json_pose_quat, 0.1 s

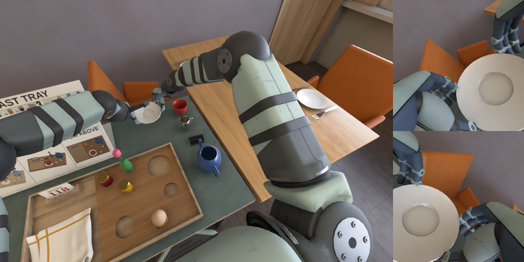R 656 -114 88, -4 25 -97, 99 16 0, 39, tips 9 14 104, 17 66 105, 3 65 105, -11 65 102. L 638 -11 86, 6 -26 -96, -99 -16 -1, 45, tips 11 -10 104, 17 -68 105, 4 -68 105, -11 -68 102. Base. Head -26 53. Camera 123 -34 603, 54 -26 -80, -44 -90 0
{"right": {"position": [0.656, -0.114, 0.088], "rotation": [0.099, -0.643, -0.755, -0.082], "gripper": 0.039, "thumb": [0.009, 0.014, 0.104], "index": [0.017, 0.066, 0.105], "middle": [0.003, 0.065, 0.105], "ring": [-0.011, 0.065, 0.102]}, "left": {"position": [0.638, -0.011, 0.086], "rotation": [0.083, 0.755, -0.641, 0.107], "gripper": 0.045, "thumb": [0.011, -0.010, 0.104], "index": [0.017, -0.068, 0.105], "middle": [0.004, -0.068, 0.105], "ring": [-0.011, -0.068, 0.102]}, "base": [0.000, 0.000, 0.000], "head": [-0.457, 0.926]}

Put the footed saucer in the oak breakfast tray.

{"right": {"position": [0.640, -0.100, 0.134], "rotation": [0.102, -0.650, -0.749, -0.084], "gripper": 0.026, "thumb": [0.013, 0.022, 0.104], "index": [0.017, 0.061, 0.105], "middle": [0.003, 0.064, 0.105]}, "left": {"position": [0.625, -0.002, 0.133], "rotation": [0.088, 0.749, -0.648, 0.107], "gripper": 0.041, "thumb": [0.018, -0.013, 0.104], "index": [0.018, -0.067, 0.105]}}
